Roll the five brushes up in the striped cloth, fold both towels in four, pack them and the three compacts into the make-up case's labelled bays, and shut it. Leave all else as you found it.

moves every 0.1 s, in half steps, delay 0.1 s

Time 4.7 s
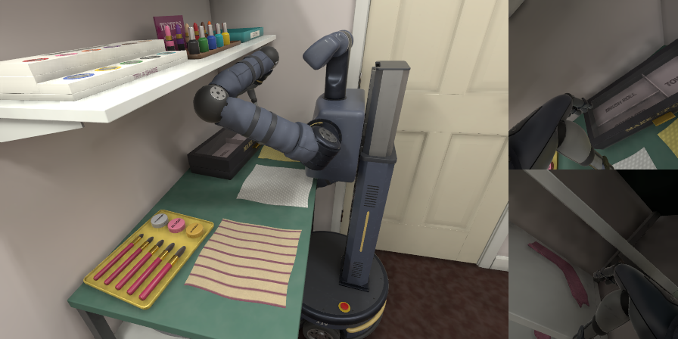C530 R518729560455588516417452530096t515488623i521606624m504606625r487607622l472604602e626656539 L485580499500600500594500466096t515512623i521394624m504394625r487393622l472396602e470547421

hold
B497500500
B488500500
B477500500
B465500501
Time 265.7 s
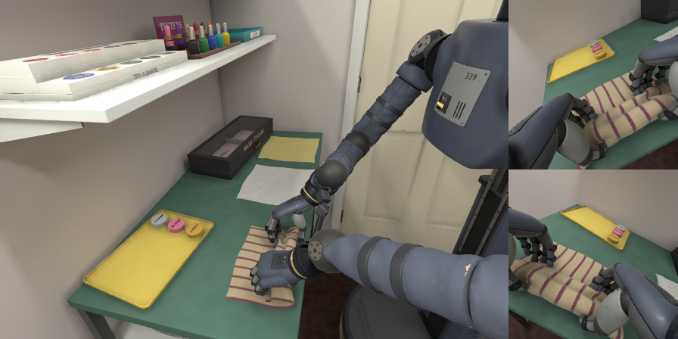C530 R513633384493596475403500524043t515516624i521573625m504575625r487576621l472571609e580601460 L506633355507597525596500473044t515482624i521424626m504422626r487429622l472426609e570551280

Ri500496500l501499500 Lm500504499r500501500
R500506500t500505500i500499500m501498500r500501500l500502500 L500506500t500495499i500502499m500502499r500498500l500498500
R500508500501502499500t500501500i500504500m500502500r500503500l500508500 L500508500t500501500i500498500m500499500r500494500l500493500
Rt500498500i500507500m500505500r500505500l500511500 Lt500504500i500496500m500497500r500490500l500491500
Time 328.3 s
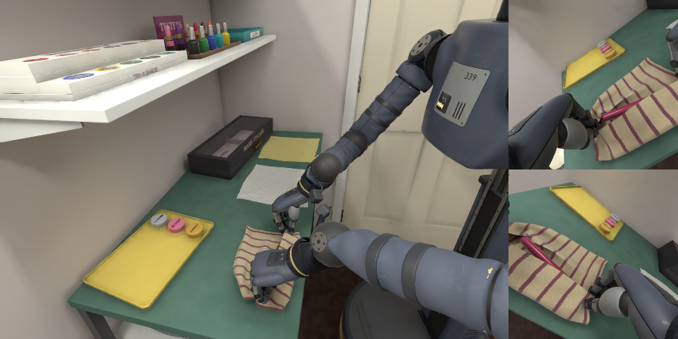C530 R515633394504599490404507527000t514541626i522553626m503550626r487548622l473549610e578600461 L501628348496599510596507471000t513451622i521451625m504452626r487453622l473451609e574553277

hold
Ri499490496
hold
hold
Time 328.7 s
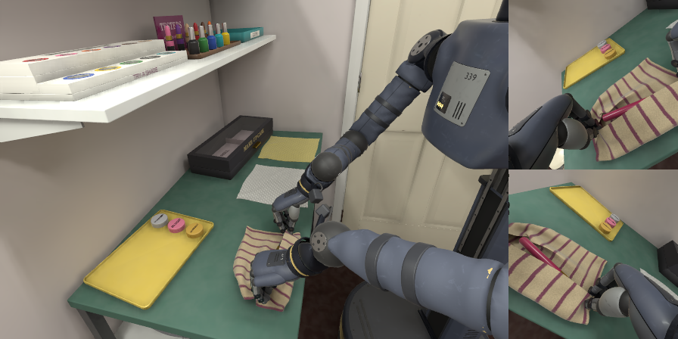C530 R515633394504599490404507526000t514541626i522552626m504549626r487547622l473549610e578600461 L501628348496599510596507471000t513451622i521451625m504452626r487453622l473451609e574553277

R500498500
R499494501
R496490501
R494488503
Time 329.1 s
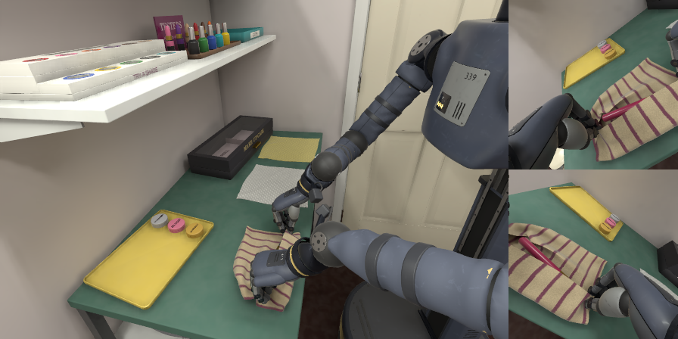C530 R515632395504599490404507526000t515541626i522552626m504549626r487547622l473549610e577600461 L501628348496599510596507471000t513451622i521451625m504452626r487453622l473451609e574553277

R496486501t501515495
R496486501i498489496
R496488501t501516495
R496490501e492492506
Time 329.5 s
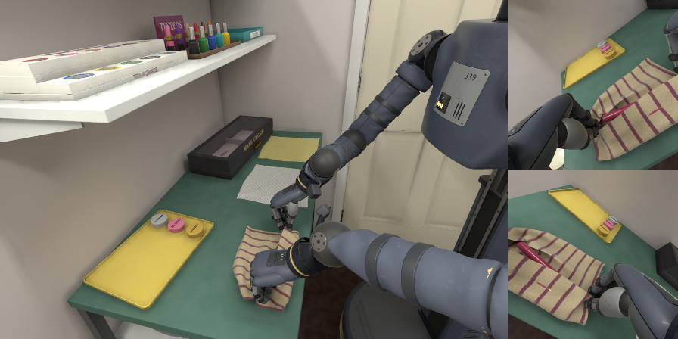C530 R514630395504599490404507527000t515541626i522552626m504549626r487547622l473549610e577599461 L501628348496599510596507471000t513451622i521451625m504452626r487453622l473451609e574553277

R499494501
R499496501t502517494m500494497
Ri499488495
Rt502518494
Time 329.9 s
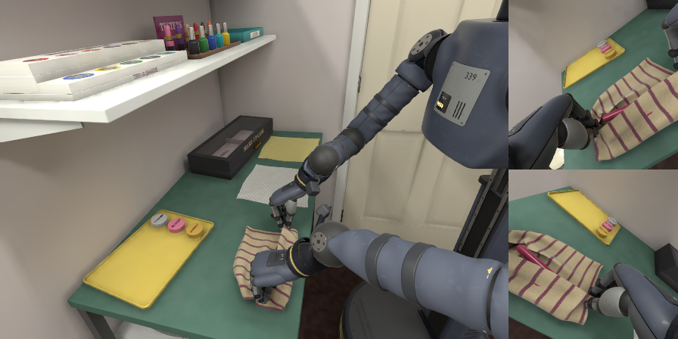C530 R513628395504599490404507526000t514541626i521552626m504549626r487547622l473549610e575598461 L501629348496599510596507471000t513451622i521451625m504452626r487453622l473451609e574553277

hold
hold
R497498503500500497500t502519493i497488495 L497498503497500494500
R494498503497500494500 L492498503497500489500
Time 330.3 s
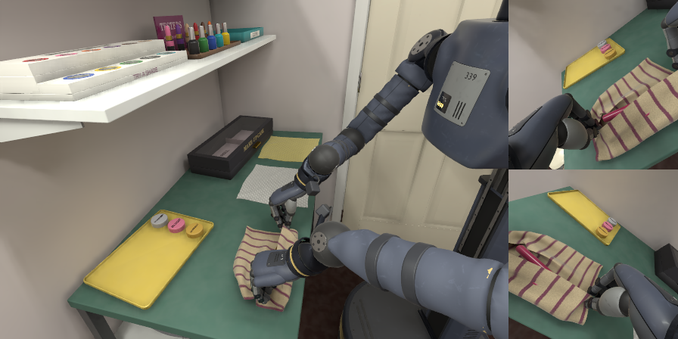C530 R513628395504599490404507526000t515542626i523552626m504548626r487547622l473549610e575598461 L501629348496599510596507471000t513451622i521451625m504452626r487453622l473451609e574553277

R489498503496498490500i498487495 L487498504496502484500
R487498504496498487500t503520493m501494497 L483498506494502480500
R484496504497500486500 L482498507493502479500
R487498504499500487500 L483498506494502480500
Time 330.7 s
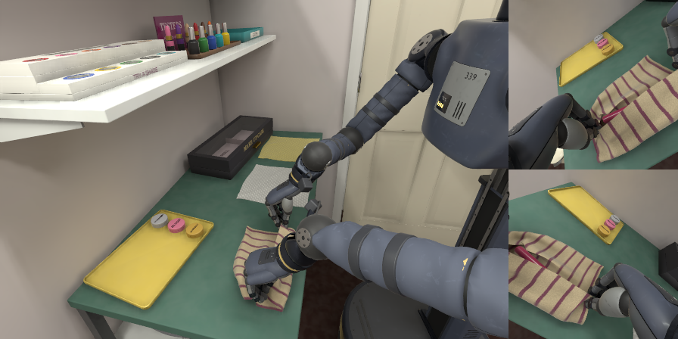C530 R512628396511599488404514525000t514542626i523552626m504548626r487547622l473549610e574597461 L499628348507600507595496471000t513451622i521451625m504452626r487453622l473451609e569551281

R487498504497498489500i497486495 L484498507493502482500
R487500504496498487500t502521492 L484498507494502483500e466488528
R486500503496498487500t502522492 L483498506494502483500
R486500503496500487500 L483500506494502483500
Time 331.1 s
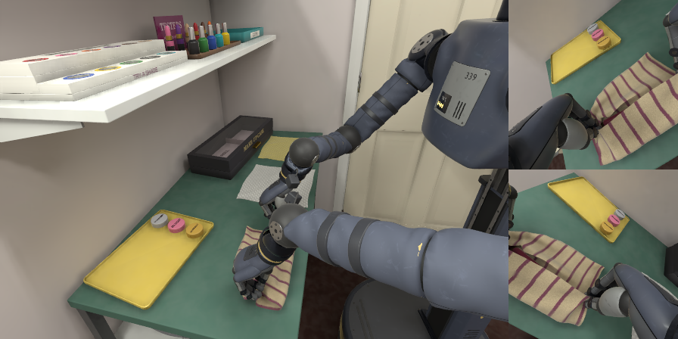C530 R509627396520597486406523524000t515542626i524551626m504548626r487547622l473549610e571595459 L496628350520598503593481470000t513451622i521450625m504452626r487453622l473451609e561549286

R487500504497500489500t502524491 L483502506496502484500
R487502504497500489500i496486494m500493496 L483502506496502484500
R487502504497498489500t503524491 L483502506494500486500
R487502504497498489500 L484504507496500487500
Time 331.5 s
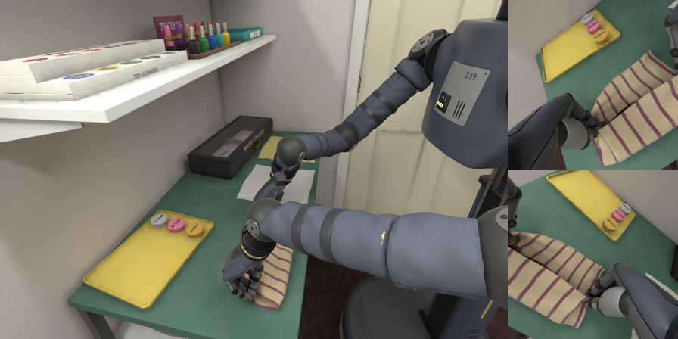C530 R506628397529594484408532523000t514542626i524551626m504548626r487547622l473549610e569592458 L493628351532595499590469469000t513451622i521450625m504452626r487453622l473451609e555548293

R487502504496500490500t504525491 L486504506497502489500
R492504503497500492500t503524491 L490504504497502492500
R493502501499500493500 L492502503497500494500
R494500503499500496500i495485494 L494500503499500496500
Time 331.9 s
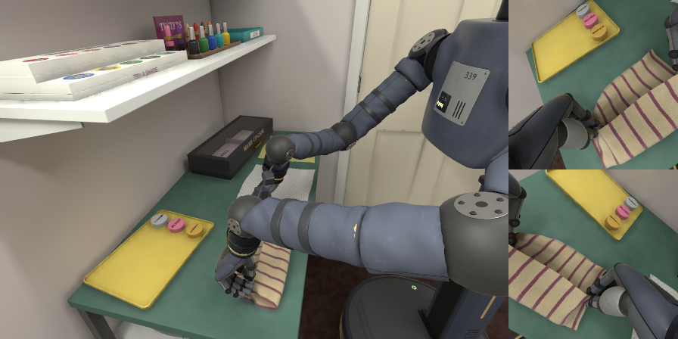C530 R504628398536591482411540522000t514544625i525551626m502548626r487547622l473549610e566590456 L490629352540591496587461470000t513451622i521450625m504452626r487453622l473451609e551549299

L496500501
Rt503524490 L499500501499500499500
hold
hold
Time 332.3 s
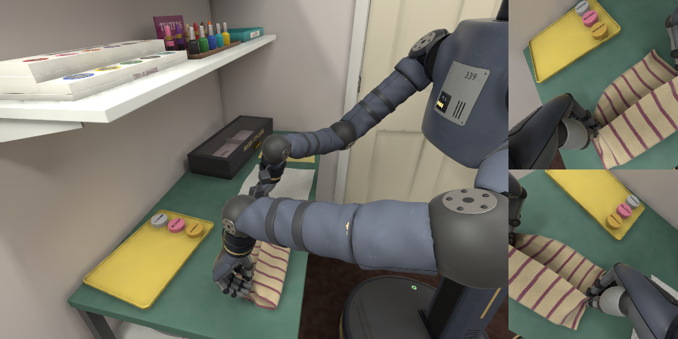C530 R504628398538590481412542521000t514544625i525551626m502548626r487547622l473549610e566590456 L489629352542590495586458470000t513451622i521450625m504452626r487453622l473451609e550550301

L501500499
R500502500500500497500
R500504500499500496500 L499502501500500497500
R497504500497498494500 L496506501500500494500
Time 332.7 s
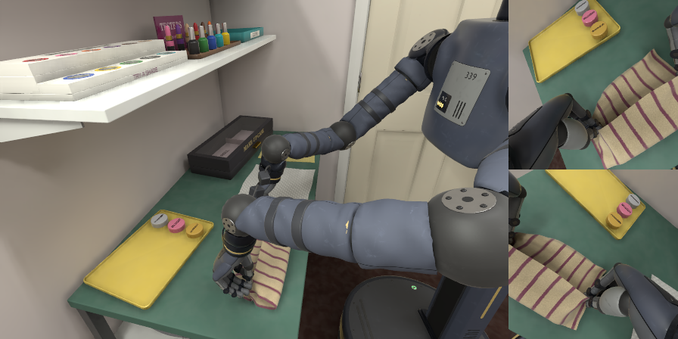C530 R504629398539590481412543521000t514544625i525550626m502548626r487547622l473549610e566589456 L489629352542590495586458470000t513451622i521450625m504452626r487453622l473451609e550549301

R496506501499498493500 L494508503497502492500
R494508503497500492500 L494510503496502490500
R496508501497500492500 L494510503496502490500
R496508501497500492500 L496510501497500492500
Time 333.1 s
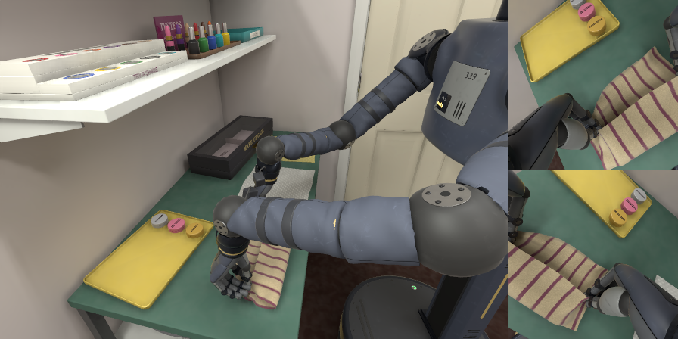C530 R503630398545587480415549520000t514544625i525550626m502548626r487547622l473549610e564588454 L488631352549587493582451470000t513451622i521450625m504452626r487453622l473451609e547551306

R496506501497498492500e487488499 L497508503499500493500
R497506500499498493500 L497506500499500493500
R499504501500500494500e489488506 L497504500497500494500
R499502501e490490507 L499504501
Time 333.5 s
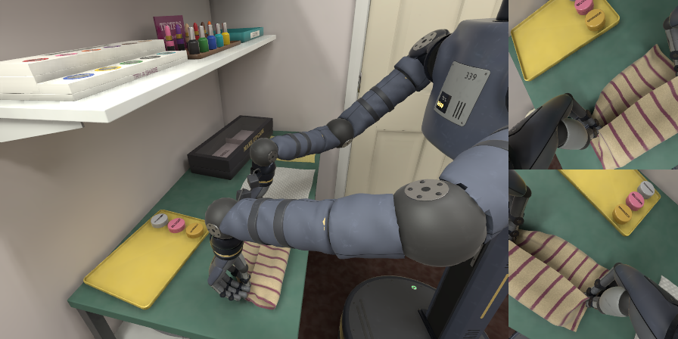C530 R503632398550584479417553518000t514544625i525550626m502548626r487547622l473549610e563586454 L488632353553584492580447471000t513451622i521450625m504452626r487453622l473451609e546552309

R499502501499500499500e494494506
L500500500
hold
hold
hold
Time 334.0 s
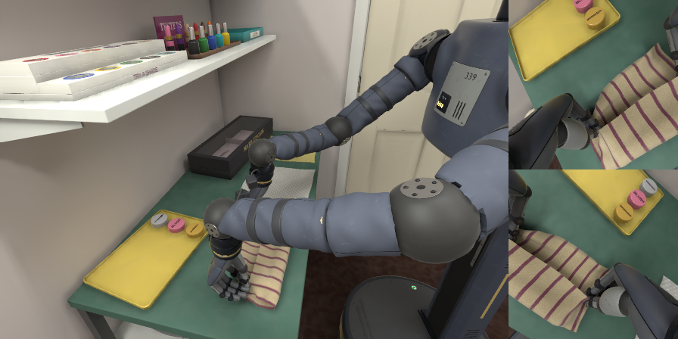C530 R502632398551584479418554518000t514544625i525550626m502548626r487547622l473549610e561585455 L487633353553584491579447471000t513451622i521450625m504452626r487453622l473451609e545553311

R499498501t503518493i495490496m502497498r500504501l498503501 Lt503492496i499509496m500503498r500496501l498497502
Rt501495500i497508501m501514501r498519503l495517503 L499498501t502513503i501489502m499484502r499481503l496485504
R499496501t501471501i499529502m501536501r498535502l497534501 L497496500501500499500t502536504i500467502m499462503r499463502l497466502
R497496503t503460500i501539500m501538501r500539499l501539497 L497496500t501544504i500461502m499458501r500462499l500464498
R492496503t502463499i499534498m501526499r501526497l504526496 L496496501t502542500i498467498m501468498r501474497l502475497
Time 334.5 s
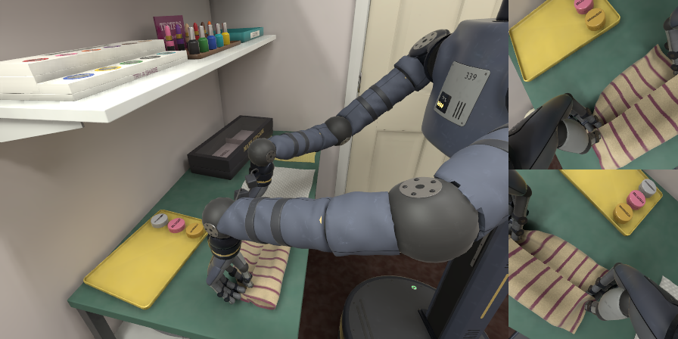C530 R502631399551584479418554518038t515522627i523573629m503578628r485578624l469579612e561585455 L487632353554584492579446471037t515479626i522427628m503426627r486424624l469421612e545552311

R489496503t501480498m501514498r502512498l503513497 L493496504t500520498i498480496m501479497r501485497
R486496503t500493498i498508498m500510498r501506499l502504499 L489498503i499483496m501484498r501490498l502492497
R484496504i499505499r501503500l501502499 L486498503i499485496m501487498r501492498
R489490503501502507500m500504499 L490490504503500506500t500499500i500488497r501493499
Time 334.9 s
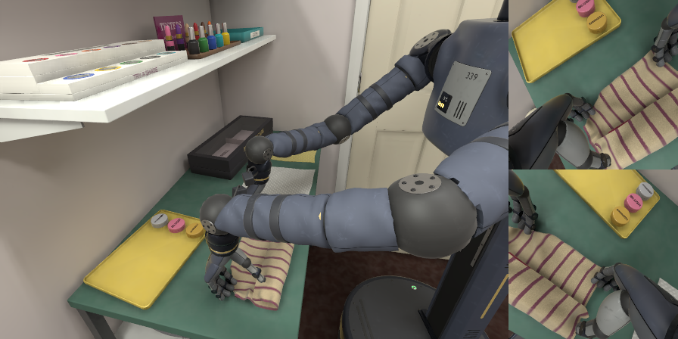C530 R500630399550584479418554518073t515503624i521591625m504591625r487591622l472592608e560583455 L486630353554584492579446471073t515498624i521411625m504410624r487409621l471410609e545552312

R494482500503502514500i500501500 L496484504506500514500i500491498m500491499e508484472
R499478499503502517500i500499500m500499500 L500478503507498516500i500499501m500498501r500501501
R501476499500502517500 L501476501507498516500i501506502m499505502r499504501l500501500
R500478500500502517500 L501476501509498514500i501508503m499508502
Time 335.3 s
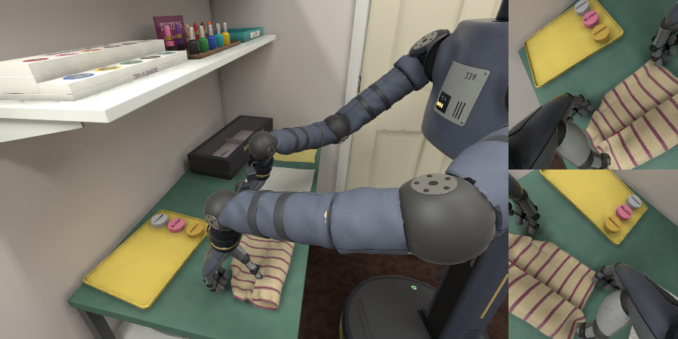C530 R498626399540589479413544520075t515502624i521592625m504592625r488592622l473593608e561584457 L485626354545589496584456469080t515498624i520403624m505402624r488405621l472407608e547549306

R499480499502502518500 L500478503510498516500l501501501
R506486491500502517500 L508486503510498516500r500501500
R514492483500502517500 L521492504510498516500
R518496482499502518500 L527496504511496514500l500499500
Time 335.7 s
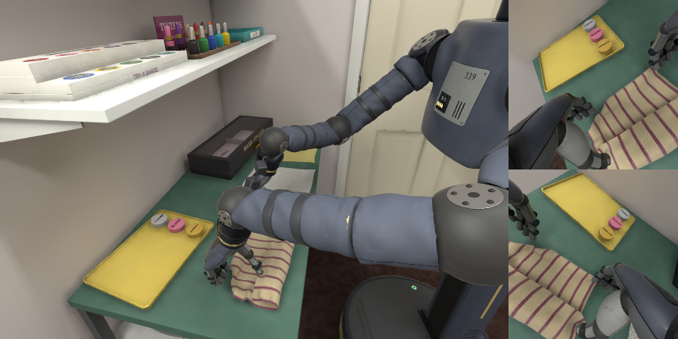C530 R498623398530593479408534521074t515502624i521592625m504592625r488592622l473593608e563586459 L485624355536593502589467468074t515498624i521409626m504408625r487408621l473408608e550548300

R518496482499504518500 L527496507511496514500
R520500483497504517500 L527496507511496514500
R518498482497502517500 L527496507511496514500
R518498482500502517500 L525498506511496514500
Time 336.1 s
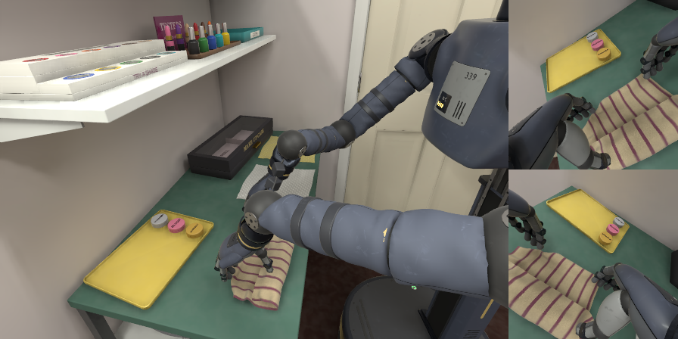C530 R502622394515596477405520523074t515502624i521592625m504592625r488592622l473593608e568591461 L491623357524596512593481469074t515498624i521409626m504408625r487408621l473407608e558548290

R518496479500504517500 L527498507510498513500e524496473
R518498479499504518500 L527498507510498513500
R518498482497504517500 L525496506511496514500
R518498482497502517500 L525498506511496514500
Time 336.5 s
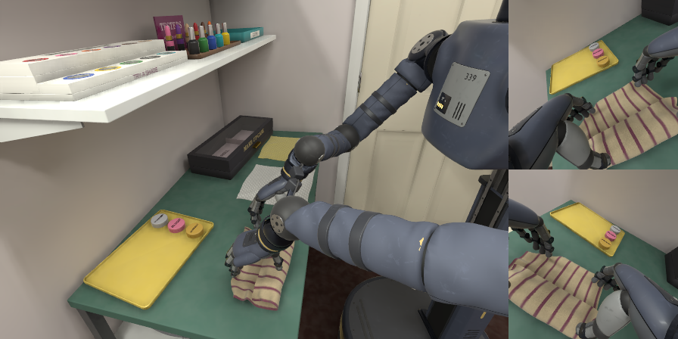C530 R505622390503597477404509526074t515502624i521592625m504592625r488592622l473593608e570594461 L496622358515597518595491469074t515498624i521409626m504408625r487408621l473407608e562548285

R517498483497502517500e513508501 L524496507510498513500
R511500489500502511500 L517498506507498507500
hold
R500500500 L500500500500500500500
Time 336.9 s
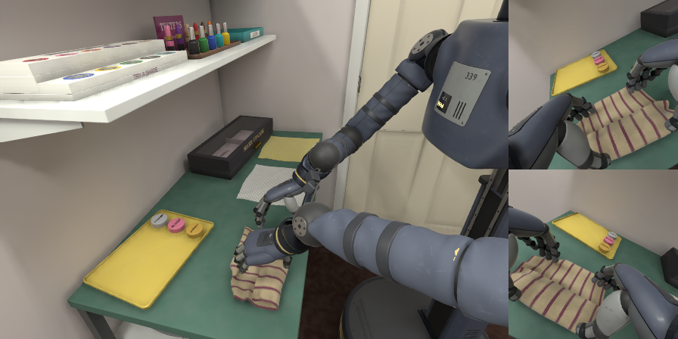C530 R508621387493597476404500527074t515502624i521592625m504592625r488592622l473593608e573596461 L500622359507597525596500471074t515498624i521409626m504408625r487408621l473407608e568550281

hold
hold
hold
R492498506496500501500t500510500i500490500m500491500r500493500l500491502 L492500503499498501500t500491500i500507500m500508500r500509500l500508501
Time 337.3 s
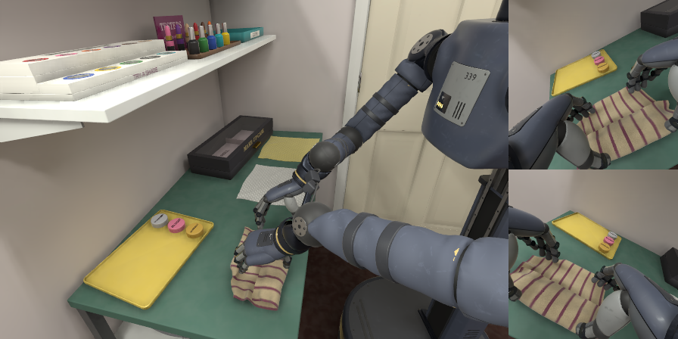C530 R508622387493597476404500527074t515502624i521592625m504592625r488592622l473593608e573596461 L499621359507597525596500471074t515498624i521409626m504408625r487408621l473407608e568550281

R482496513492500503500t500512500i500488500m500488500r500489500 L480500506496496501500t500488500i500511500m500512500r500513500l500512501
R472496520489500503500t500504500i500498500m500499500r500493500l500495501 L470502510493494501500t500488500i500510500m500512500r500512500l500512501
R466498523489500503500t500509500i500496500m500499500r500494500l500496500 L463502511492492503500t500501500m500502500r500504500l499503499
R463498523489500503500t500500501i500499500m500499500 L463504511492490503500t500495500m500501500r500504500l499501499
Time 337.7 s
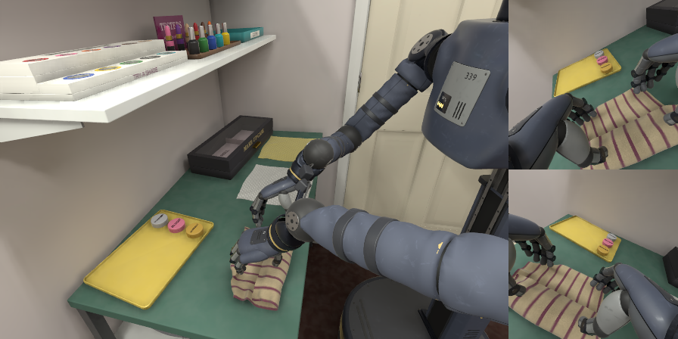C530 R503621389491595470404500527058t515511624i521584625m504585625r488583622l473585609e573596463 L495622361505598521597500474052t515486624i521419626m504420625r487420621l473420610e565550283

R462498521489500503500t500509500i500493500m500494500 L463506509490490501500t500499500i500503500m500504500
R462500519489500503500t500501500i500497500m500497500 L465510510489490503500t500496500i500504500l500502500
R462502519492500503500t500504499 L466512511489490503500t500498500i500503500m500501500
R466504517494500503500t500498500m500498500 L470516510490492501500t501489499i500506499m500502500
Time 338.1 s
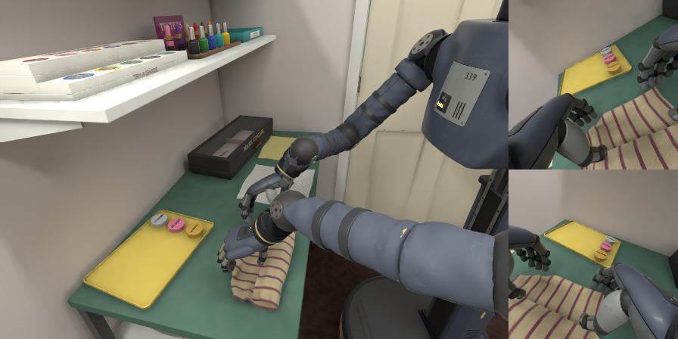C530 R495621393490592463404500527048t515517624i521579625m504581625r488581622l473582609e573596467 L487624363502599514598500481047t515485624i521422626m504423625r487423621l472421609e559553290

R469504514496500501500t500498500e490490510 L473516510493494501500t500498500i500502500
R477504509 L482514507494496503500t500493499i500505499m500504499
R483502506499500501500 L487512504494496503500t499504500i500498500m501500500
Lt500503500m500499500
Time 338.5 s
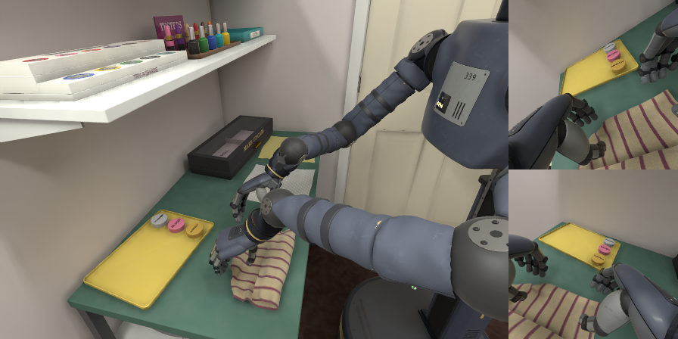C530 R489622396489591460404500527049t515515624i521579625m504579625r488581622l473582609e571594469 L481627364501600509599501486037t515478624i521427625m504425625r487423621l472421609e555555296

hold
hold
hold
R500502500503504497500t500504500i500496500m500496500r500495500l500497500 L497498500508504497500t500504500i500497500m500497500r500497500l500497500
R501504499507508496500t500505500i500495500m500495500l500496500 L494498503518506496500e503490492
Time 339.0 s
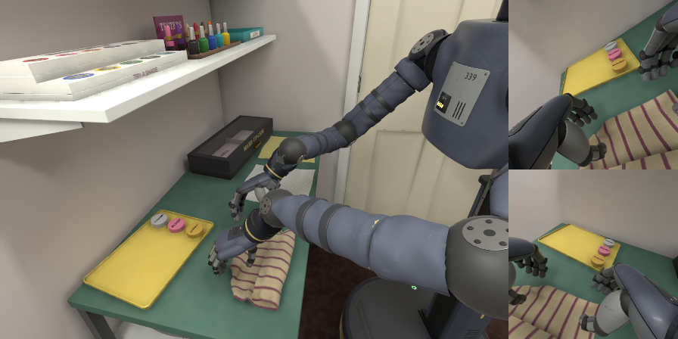C530 R488622396489591460404500527049t515515624i521579625m504579625r488581622l473582609e571594469 L481627364500600508599501486043t515482624i521424625m504424625r487423621l472421609e555556297

R503506497513512496500m500495500r500495500l500496500 L490498501525508494500
R503508497514516494500t500504500i500495500m500495500r500495500l500496500 L490498501530510493500
R503510497514518494500t500501500i500499500m500500501l500496500 L489496500532510493500
R503510497514518494500t500507499i500496500m500499500 L490496501531510494500
